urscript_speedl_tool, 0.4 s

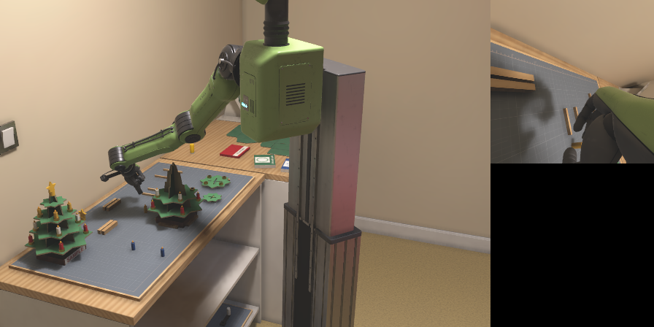R -404 874 1860, 43 89 13, -29 0 96, 15, tips 17 26 107, 17 68 108, 6 44 74, -10 40 66. Base. Camera 949, 0 38 92, 100 1 0

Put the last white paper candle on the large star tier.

speedl(in_tool([-0.034, -0.063, 0.097, 0.18, 0.00, 0.43]), a=5)
rq_move(216)
set_thumb([0.000, 0.000, 0.000])
set_index([0.000, 0.000, 0.000])
set_middle([0.000, 0.000, 0.000])
set_ring([0.000, 0.000, 0.000])
set_base([0.000, 0.000, 0.000])
